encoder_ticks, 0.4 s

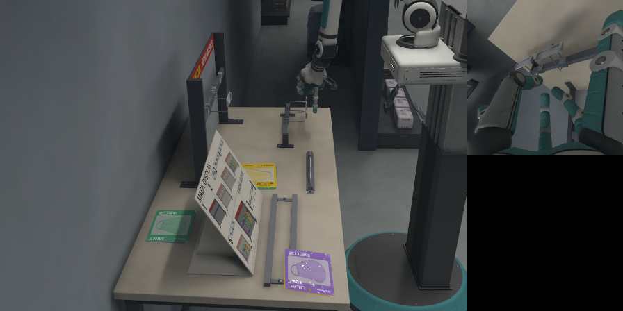R joints 14 38 137 -126 28 111, 441 -193 195, 25 -45 -85, 96 5 26, 24, tips 0 -20 146, 112 -36 130, 12 16 147, -12 16 147, -111 -36 131. Torso joints 936. Base. Camera 589 1931 1057, 7 -87 -48, -100 -6 -5
2208,2476,3603,617,2364,3312,24,0,-20,146,112,-36,130,12,16,147,-12,16,147,-111,-36,131,936,0,0,2048

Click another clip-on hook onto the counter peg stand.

2225,2538,3572,579,2359,3346,24,0,-20,146,113,-37,128,12,16,147,-12,16,147,-113,-37,129,936,0,0,2048
